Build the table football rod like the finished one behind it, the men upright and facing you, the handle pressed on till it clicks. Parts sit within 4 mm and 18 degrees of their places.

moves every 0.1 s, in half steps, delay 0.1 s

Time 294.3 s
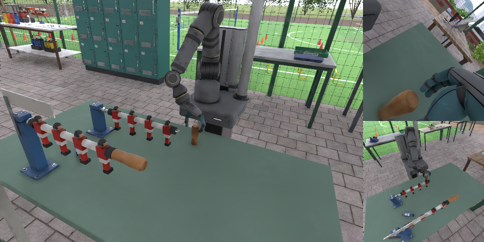C529 R516619447500600500584500446054t513506605i518573605m504573605e530514496

R505562513
R506552510
R504534507
hold
hold
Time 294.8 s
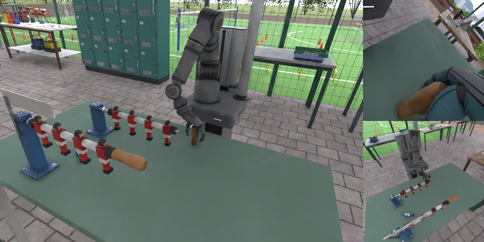C529 R518632450500600500584500446054t513506605i518573605m504573605e528519487

hold
Rt500503500i500498500m500497500
Rt500505500i500495500m500495500
Rm500495500
Rt500504500i500495500m500495500
Rt500504500i500495500m500495500
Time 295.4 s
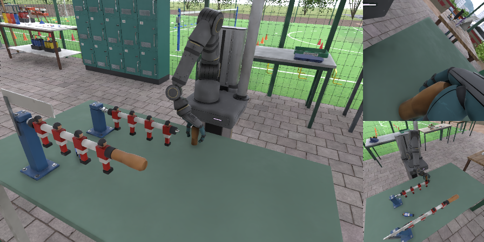C529 R518632450500600500584500446046t513510605i517569605m504569606e528519486

Rt500504500i500495500m500495500
Rt500504500i500495500m500494500
Rt500504500i500495500m500495500
Rt500504500i500495500m500494500
Rt500504500i500495500m500494500
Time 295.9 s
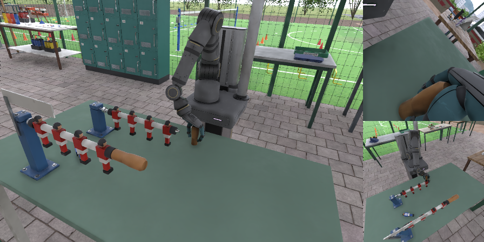C529 R518632450500600500584500446034t513515605i517562605m504561606e528519486

Rt500505500i500494500m500494500
Rt500505500i500494500m500494500
Rt500505500i500494500m500494500
Rt500502499i500498499m500499499
Rt500509498i500495498m500498498
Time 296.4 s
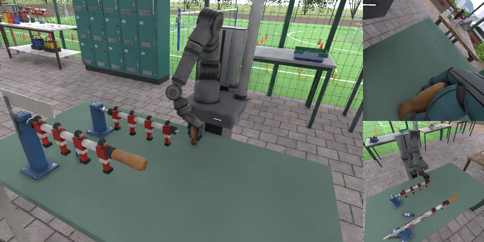C529 R518632450500600500584500446023t513519605i518555606m504553606e528519486

Rt501516496i500492497m500497498
R499496498501500502500t502519495i500489497m500495498
R498484492506500510500
R496468486510498522500m500494498
R494458469518496536500i499488496
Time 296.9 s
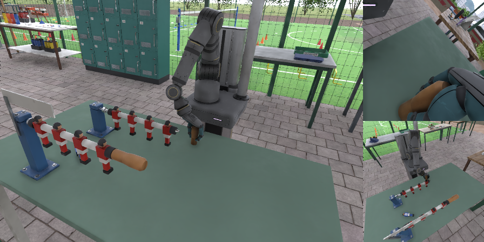C529 R518632450498600501584502446021t513521604i518555606m504553605e529519487

R491452457521496545500
R490452446524496553500
R490454443523498556500
R493458444524500558500e558508488
R496464445522502559500e567518473
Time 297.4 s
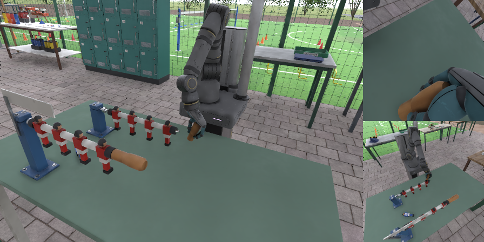C529 R515622442466593516579537452021t513521604i518554605m504553605e537515494

R498468444522504559500e578530462
R499470443522506559500
R501472442522506559500
R502476443522506559500
R500480447522504559500
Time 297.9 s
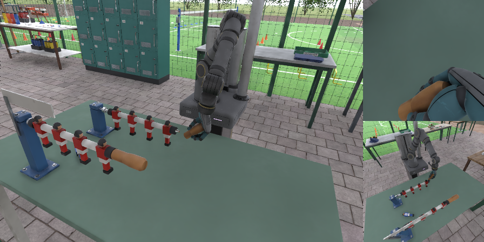C529 R514614430432566532554574460021t513521604i518554605m504553605e552522485

R498484453522504559500
R495490459523504556500
R494496466521504553500
R490500475520504546500
R489502485516502539500e530574469
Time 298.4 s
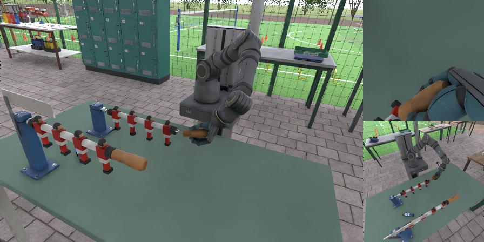C529 R513610420414526543516595474021t513521604i518554605m504553605e566539473

R488504495514500531500e523556480
R490506499510500525500e518544487
hold
R496502500
hold
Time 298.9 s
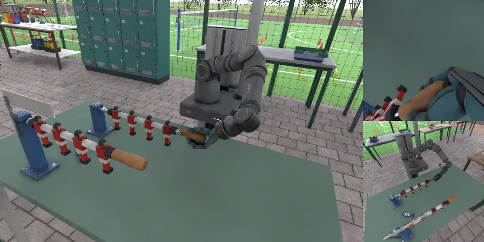C529 R511610418411502545494598483021t513521604i518554605m504553605e570551468

hold
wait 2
R495500503
R490500503501502497500
R489502504
R487502505500502496500
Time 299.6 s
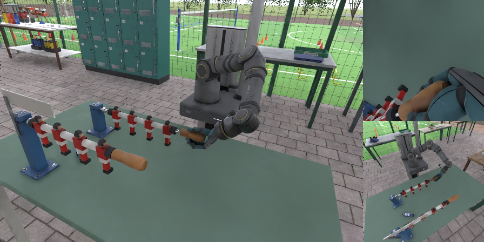C529 R510610419411502546494598484021t513521604i518554605m504553605e570551468

R488502507
R486500508
R485498506
R485498506
R485498506
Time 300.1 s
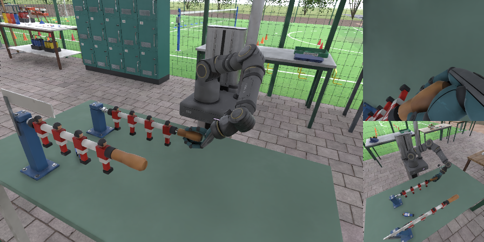C529 R508610420411503546495599484021t513521604i518554605m504553605e569550468

R485500506
R485500506
R486500508
R486498508
R486498508
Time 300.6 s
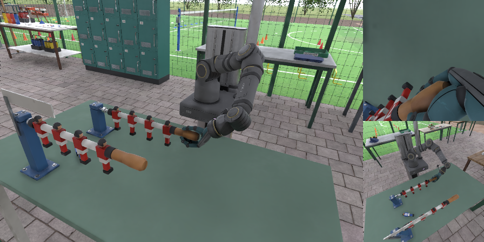C529 R505610422411503546495599484021t513521604i518554605m504553605e569549468

R485498506
R483500507
R485500506
R487500505
R491500505
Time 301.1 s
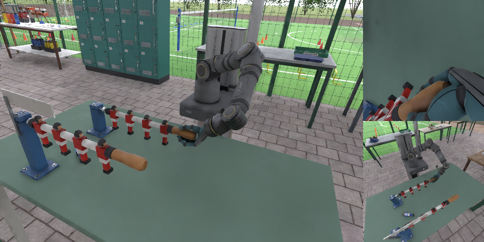C529 R502610423411503546495599484021t513521604i518554605m504553605e568548469

hold
hold
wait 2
R494498501
R489498504
R485498506
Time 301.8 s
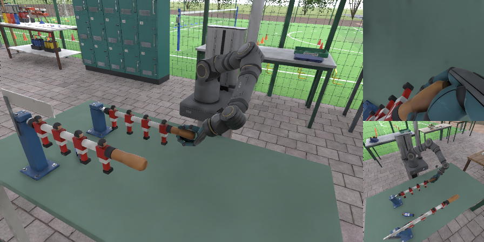C529 R502610423411503546495599484021t513521604i518554605m504553605e568548469

R485500506
R485500506
R482498508
R478498510
R475498512
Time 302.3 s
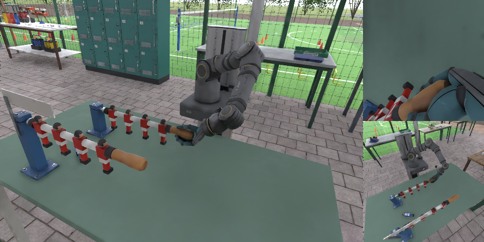C529 R500610424411503546495599483020t513521604i518554605m504553605e568547469

R475498512
R471498514
R470498515
R466498517501502502500
R497500502500500500500
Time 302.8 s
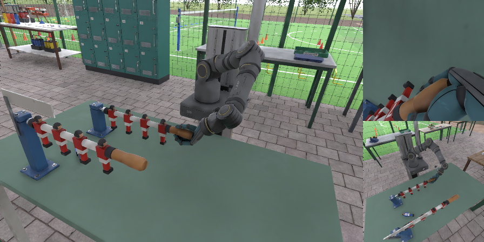C529 R499610424411504545496598483020t513520604i518554605m504552605e567546469

R497498502500502500500
hold
hold
hold
hold
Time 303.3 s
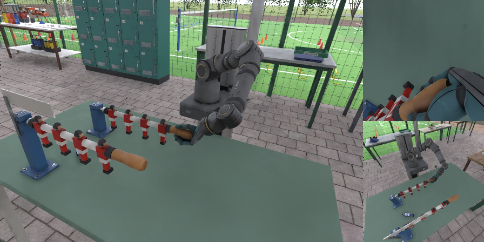C529 R499610424411504546496598483020t512520604i518554605m503552605e567546469

R493498504501502502500
R495498503
R498498501
R500498500
R502500499
R504500500
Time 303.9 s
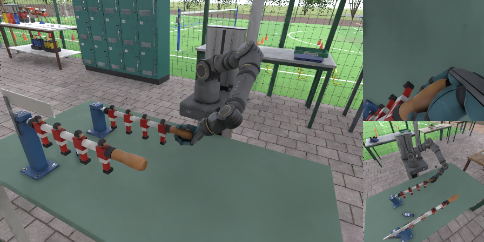C529 R499610424411503546495598483020t512520604i518554605m503552605e567547469

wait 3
R500500500t501509498i499494498m500497499
Rt501500500i500499500m500499500
Rt500499500i500501500m500501500
R498498501t500499500i500502500m500502500
R497498502t500499500i500502500m500503500
R495498503t500498500i500503500m500503500
R495500503t500493500i500508500m500510500
R498500501t500488500i500513500m500515500
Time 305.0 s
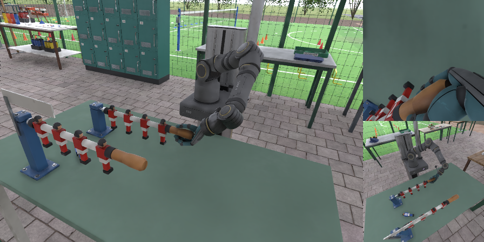C529 R500610424411503546495598483026t512518605i518557605m503556606e567547469

R509498488t500488500i500514500m500516500
R527496471t500492500
R543494443503498501500
R553494416503496501500
R546492395503494501500t501500500
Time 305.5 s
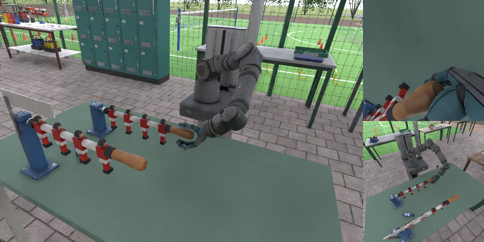C529 R503610420411503546495598484056t512505605i518573606m503573606e567549467

R536486389503492498500
R521464421501494495500
R512438468497496490500
R511418519496502493500
R513410550495506499500e536420546
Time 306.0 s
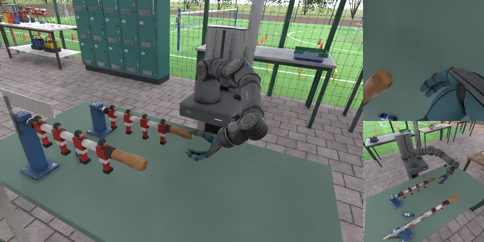C529 R511605401410504543498599485056t513505605i518573606m503574606e558560459

R521414548498506504500e536440542
R523418528500506507500
R522432506
R517448493
R510468494501502502500
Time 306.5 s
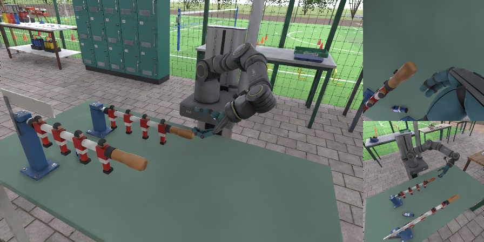C529 R515587408411504546496598483056t513505605i518573606m503574606e563548466

hold
hold
hold
R497500499
hold
hold
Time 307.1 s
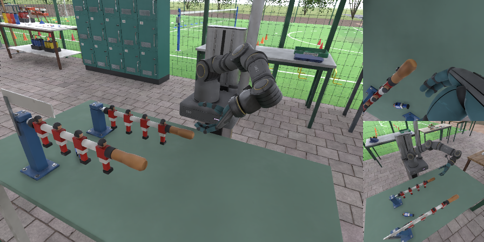C529 R517583407412503546495598483056t513505605i518573606m503574606e562548465

hold
hold
hold
hold
hold
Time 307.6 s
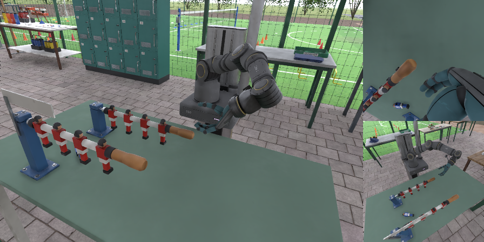C529 R517583407412503546495598483056t513505605i518573606m503574606e562549465

hold
hold
hold
hold
hold
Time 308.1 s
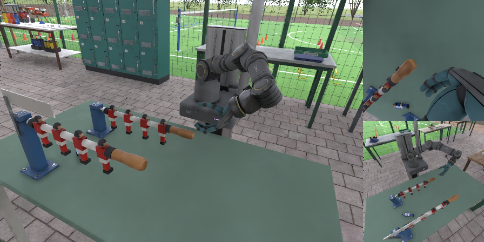C529 R517583407412503546495598483056t513505605i518573606m503574606e562549465

done
